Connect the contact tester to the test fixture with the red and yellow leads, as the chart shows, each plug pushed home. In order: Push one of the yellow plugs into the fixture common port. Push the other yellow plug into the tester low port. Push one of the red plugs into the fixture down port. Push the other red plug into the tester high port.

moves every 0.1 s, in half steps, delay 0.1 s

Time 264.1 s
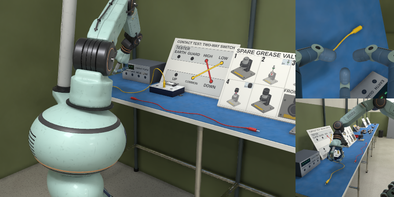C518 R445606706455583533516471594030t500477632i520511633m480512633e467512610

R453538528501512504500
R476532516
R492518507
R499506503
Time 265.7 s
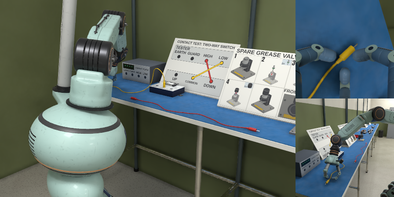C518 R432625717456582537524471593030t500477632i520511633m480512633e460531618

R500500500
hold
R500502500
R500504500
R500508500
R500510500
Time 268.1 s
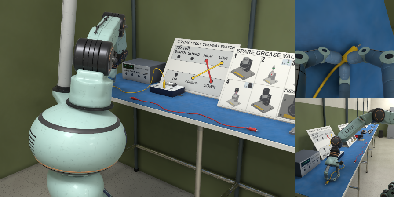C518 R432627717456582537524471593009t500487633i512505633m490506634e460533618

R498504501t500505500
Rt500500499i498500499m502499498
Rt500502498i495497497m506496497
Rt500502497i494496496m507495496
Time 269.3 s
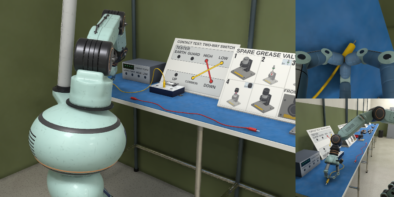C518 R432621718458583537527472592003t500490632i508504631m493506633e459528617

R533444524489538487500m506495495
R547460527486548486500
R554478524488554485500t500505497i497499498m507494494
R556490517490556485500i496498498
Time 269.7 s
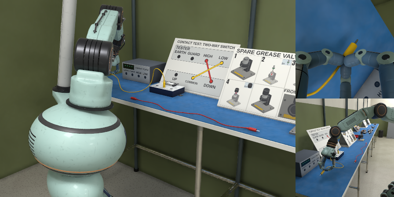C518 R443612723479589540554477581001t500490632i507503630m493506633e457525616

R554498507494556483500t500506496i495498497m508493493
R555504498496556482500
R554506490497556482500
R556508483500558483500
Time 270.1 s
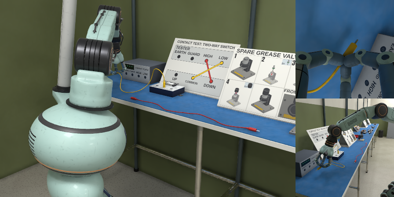C518 R455612723506592539580472553001t500491632i506503630m493506633e455525617

R557512474504556481500
R557514465507554480500
R560518460511552479500
R561520458516552479500
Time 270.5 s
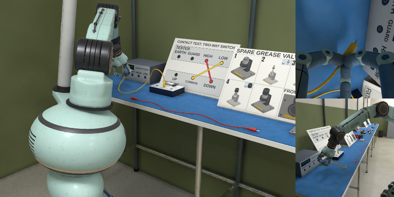C518 R469615716534587536590459516001t500491632i506503630m493506633e454522616

R555524464519544482500
R550524475520536484500
R535522491517526489500
R522516502512516493500
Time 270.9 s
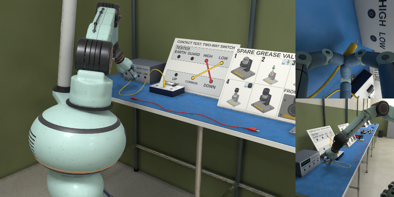C518 R481620711553577535585449483001t500491632i506503630m493506633e454523616

R512510504507508495500t500505497i496498498m507494494
Rt500504498i498499499m506494496
hold
Rm506494495
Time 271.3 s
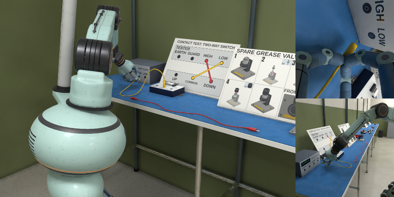C518 R482620711555576536583449480001t500490633i506503630m493506633e454525617

Rt500505497i497499498
R501498502503502501500
R504496505507506502500
R505494509511508502500
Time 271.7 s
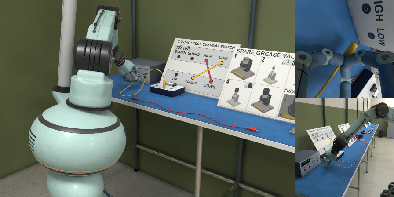C518 R482620712555575536583450477001t500491633i506503630m493506633e454525617

R506494511513508501500
R509494512513510501500
R509494512511510502500
R506494511511508502500
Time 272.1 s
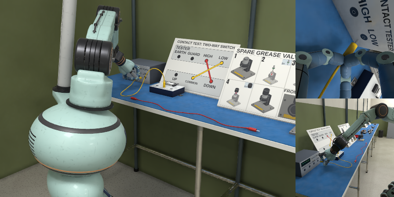C518 R484618715557572539582453467001t500491633i506503630m493506633e454526617

R505494509511506500500
R508498505507506502500
R511506502503502501500
R511510502
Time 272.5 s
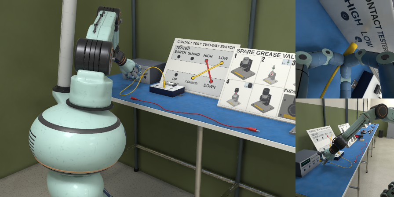C518 R486619716558571541581456462001t500491633i506503630m493506633e455527617

R511510500
R508506503
R505500507
R503498507
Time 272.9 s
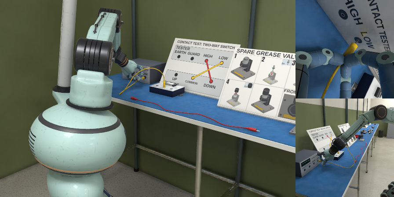C518 R487619717558571541581456462001t500491633i506503630m493506633e456528617

R503498507
Rt500506496i496498497m508494493
R503498503i495498497m509493493
R503498503t500507496
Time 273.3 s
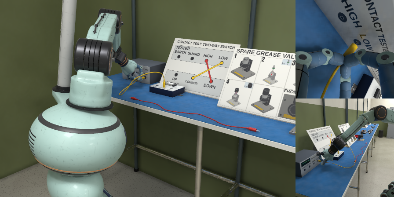C518 R487619717558571541581456462001t500491633i506503630m493506633e456529618

hold
hold
R504500505503500497500
R507500508508498493500
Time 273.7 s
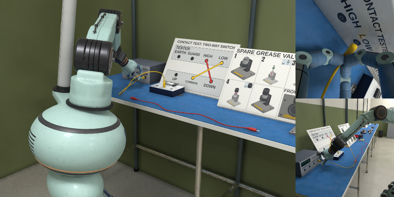C518 R487619717558570542581456461001t500491633i506503630m493506633e456529618

R508500510513496489500
R508498510515494488500
R508498510512496491500
R511498511507498495500
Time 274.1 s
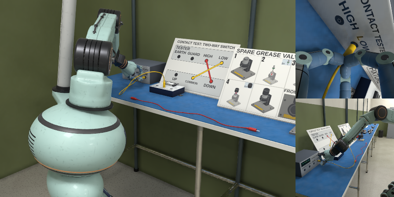C518 R488619718562562549579453460001t500491633i506503630m492506634e455529618

R511500513
R513500512
R513500512
R514500514
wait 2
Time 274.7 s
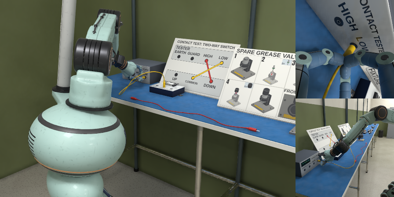C518 R488619719562561550579453460001t500491632i505503630m491506633e455530618

hold
hold
R516500515
hold
hold
R516500515
R517500517
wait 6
R519500516
R520500518
hold
hold
R520500518
hold
hold
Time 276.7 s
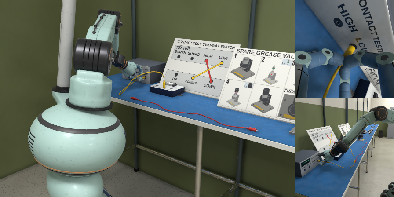C518 R488619719562561550579453460002t500490632i505503629m491506632e455530618

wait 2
R503502501
R501500497
R500502496
R497498493
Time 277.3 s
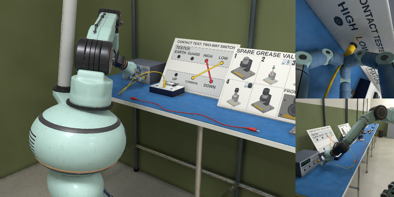C518 R488619718562561550579453460001t500491633i505503630m492506634e455528618

R495500493
hold
R497500497t500507495i494497496m510492492
hold
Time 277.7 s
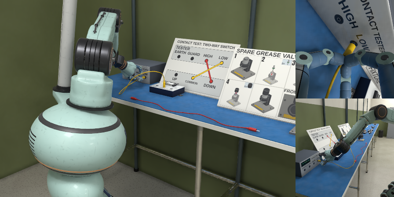C518 R488619717562560550578453460001t500491633i506503631m493506634e455528617

hold
R501500502
R505500507
R511500511t500506496i495497497m509493493
R511500513t500507496i495497496m510492492
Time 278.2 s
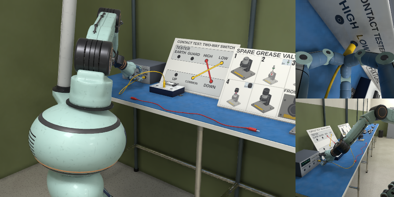C518 R487619718562561550579453460001t500491633i506503631m493506634e455529617

R511498513i494497496
R513498512t500508495
R514500514
R515500516
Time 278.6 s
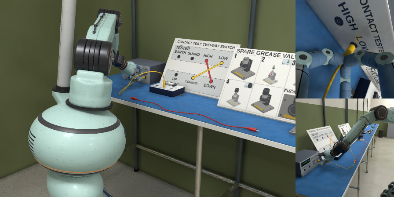C518 R488619718562561550579453460001t500491633i505503630m492506634e455529618

hold
R516500515
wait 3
R517500517
R520500518
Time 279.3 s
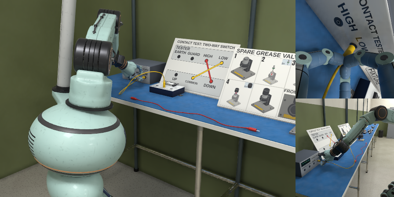C518 R488619719562561550579453460001t500490632i505503630m491506633e455530618

hold
hold
R520502518
hold
R520500520
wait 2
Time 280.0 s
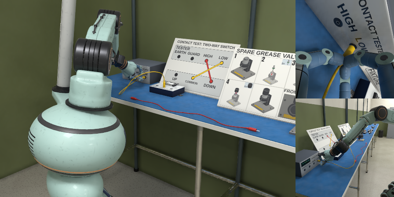C518 R488619719562561550579453460001t500490632i504503630m490506633e455530618

hold
R520502518
R503504503500500500500
R503502501502500499500
R504502499
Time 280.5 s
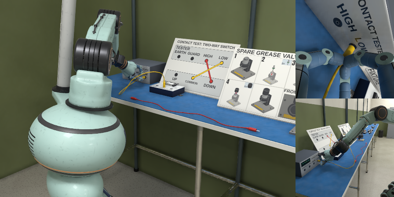C518 R488619719562561550579453460001t500491633i505503631m491506634e455529618

R500498494
R495500491
Rt500507496i496498497m510493493
R496500495t500506496i496498497m509493493
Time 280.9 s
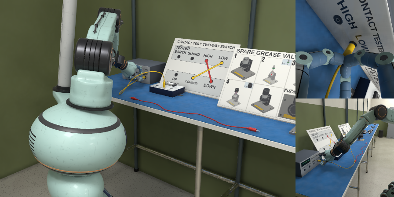C518 R488619717562560550578453459000t500491633i505503631m493506634e455528617

Rt500507495i495497496m510493492
Ri494497495m510492491
R500498500t500508495m511492491
R505498507
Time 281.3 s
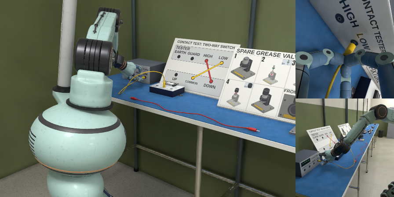C518 R487619717562560550578453460000t500491633i506503631m493506635e455527617

R512498515t500507495i495497496m509492492
R516500520t500506496i496498497m509493493
R518500519i495497496m510492492
Rt500508495i494497496m511492492
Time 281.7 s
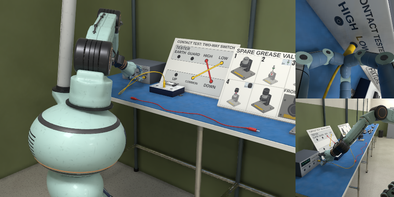C518 R488619718562561550579453460001t500491633i505503631m492506634e455530618

Rm512492492
R516500515
R517500517
hold
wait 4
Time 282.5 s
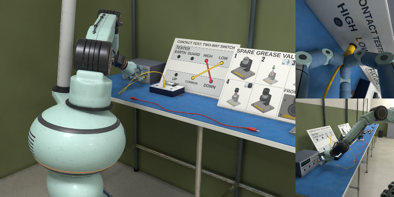C518 R488619719562561550579453460001t500491632i505503630m491506633e455530618

hold
R519500516
R520498518
hold
R522498517
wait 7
R522500519
hold
R525498521
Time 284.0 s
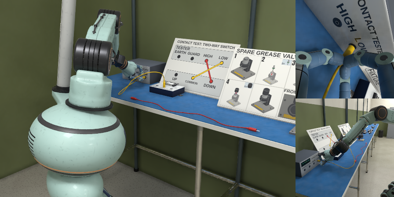C518 R488618719562561550579453460001t500490632i504503630m491506633e455530618

hold
R526500522
R520500520
hold
